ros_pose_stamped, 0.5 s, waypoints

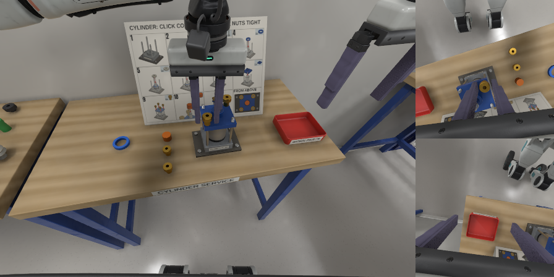R 455 -313 196, 0 0 -100, -21 98 0, 128. L 446 5 143, 0 0 -100, -3 100 0, 33. Base. Head 0 50. Camera 147 1 423, 64 1 -77, 1 -100 0
right_pose: {position: {x: 0.4550, y: -0.3127, z: 0.1962}, orientation: {x: 0.105, y: -0.994, z: -0.001, w: 0.002}}
right_gripper: {position: 0.1280}
left_pose: {position: {x: 0.4465, y: 0.0048, z: 0.1432}, orientation: {x: 0.015, y: -1.000, z: -0.002, w: 0.000}}
left_gripper: {position: 0.0329}
base: {forward: 0.0000, left: 0.0000, turn_left: 0.000}
head: {pan: 0.009, tilt: 0.878}

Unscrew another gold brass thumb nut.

right_pose: {position: {x: 0.4550, y: -0.3126, z: 0.1966}, orientation: {x: 0.105, y: -0.994, z: -0.001, w: 0.002}}
left_pose: {position: {x: 0.4463, y: 0.0044, z: 0.1431}, orientation: {x: 0.068, y: -0.998, z: -0.004, w: 0.001}}
left_gripper: {position: 0.0000}
base: {forward: -0.0001, left: 0.0000, turn_left: 0.000}
